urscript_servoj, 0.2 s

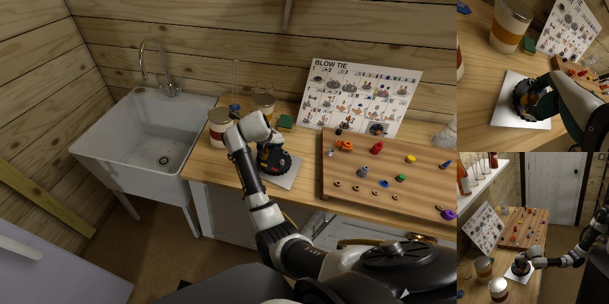R joints 22 3 95 -31 -98 57, 488 -339 987, 1 1 -100, 39 -92 -1, 22, tips 15 27 124, 24 64 125, 6 65 126, -10 42 56, -22 42 51. Torso joints 447. Base. Head -21 48. Camera 66 -32 1548, 62 -24 -75, -36 -93 0
servoj([0.3838, 0.0464, 1.6532, -0.5411, -1.7167, 0.9922])
rq_move(197)
set_thumb([0.015, 0.027, 0.124])
set_index([0.024, 0.064, 0.125])
set_middle([0.006, 0.065, 0.126])
set_ring([-0.010, 0.042, 0.056])
set_little([-0.022, 0.042, 0.051])
set_torso([0.447])
set_base([0.000, 0.000, 0.0000])
set_head([-0.3674, 0.8392])

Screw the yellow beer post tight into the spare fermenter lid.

servoj([0.4929, 0.0087, 1.4614, -0.6774, -1.8732, 1.3410])
rq_move(236)
set_thumb([0.016, 0.038, 0.121])
set_index([0.023, 0.057, 0.123])
set_middle([0.006, 0.059, 0.123])
set_ring([-0.011, 0.042, 0.056])
set_little([-0.021, 0.041, 0.051])
